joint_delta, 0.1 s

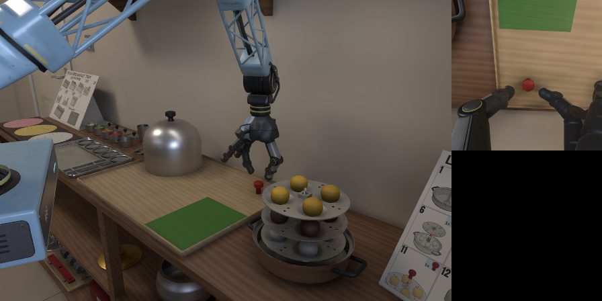R joints -7 50 25 93 -29 43 -66, 718 297 907, 0 -1 -100, -37 93 -1, 47, tips 0 -36 176, 30 125 157, 0 34 178, -30 125 157. Torso joints 566. Camera 260 -597 1328, 34 88 -34, 93 -37 -1

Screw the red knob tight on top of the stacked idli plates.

R494507497495499496506501t500500500i500500500m500499500r500500500
